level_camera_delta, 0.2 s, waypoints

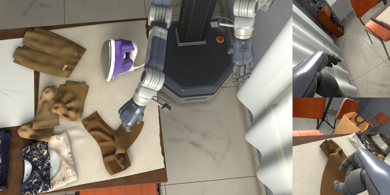R -50 1232 349, 3 100 -10, -74 -5 -67, 14, tips 15 26 124, 15 67 125, 6 43 74, -10 40 65, -21 39 59. L 323 1121 551, 0 100 0, -9 0 100, 96, tips 15 12 123, 21 -106 124, 4 -106 125, -13 -107 122, -28 -104 102. Camera 1320, 0 94 35, 100 0 0

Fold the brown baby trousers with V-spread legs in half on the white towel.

R511517516505486503501t500500500i500500500m500500500r500500500l500500500 L500500500500500500500m500500500
